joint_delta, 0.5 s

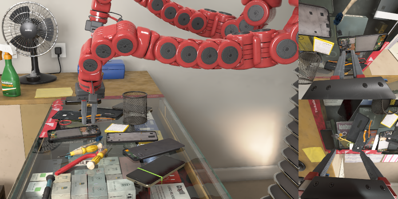R joints 37 34 -21 7 7 -38 15, 732 -215 978, 21 -2 -98, 9 100 0, 80. L joints -18 28 11 6 27 -34 -75, 742 19 820, 9 -40 -91, 98 21 0, 17. Torso joints 548. Camera 692 1068 1183, -13 -95 -27, -99 13 0

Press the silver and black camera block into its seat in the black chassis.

L509498492493497511490493
